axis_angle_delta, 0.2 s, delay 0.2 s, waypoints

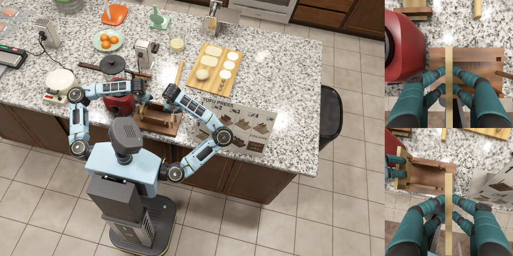R 403 -130 279, 25 5 -97, 17 -98 0, 6, tips 18 -11 130, 19 11 130, -19 11 130, -19 -11 130. L 487 62 160, 27 0 -96, -1 -100 0, 6, tips 19 11 131, 19 -11 130, -19 -10 130, -19 11 130. Base. Camera -426 -376 1576, 49 8 -87, 23 -97 4

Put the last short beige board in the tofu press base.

right position: 0.0 0.0 0.0; gripper: 0.0; thumb: 0.0 1.8 -0.9; index: 0.0 -2.8 -1.7; middle: 0.0 -3.0 -2.0; ring: 0.0 2.9 -1.9
left position: 0.0 0.0 -2.2; rotation: -0.54 0.47 -0.70 0.8; gripper: 0.0; thumb: 0.0 -1.4 -0.6; index: 0.1 2.5 -1.4; middle: 0.1 2.8 -1.8; ring: 0.1 -2.7 -1.6
base: 0.0 0.0 0.0
